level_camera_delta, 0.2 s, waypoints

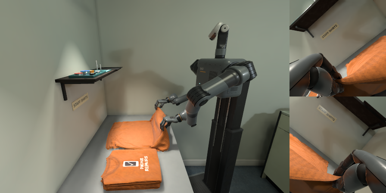R 121 552 1339, -49 87 -1, -87 -49 -2, 0, tips 16 41 124, 24 53 125, 6 51 126, -13 48 121. L 135 560 954, -47 88 -2, 88 47 2, 0, tips 16 -38 124, 24 -52 125, 6 -53 126, -13 -47 121. Base. Camera 722, -1 29 96, 100 2 0

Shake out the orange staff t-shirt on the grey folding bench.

R547588500500500504500t504528487i499483493m500488494r500500500 L549586502500500504500t505469486i499518492m500510495r500500500 B500500500
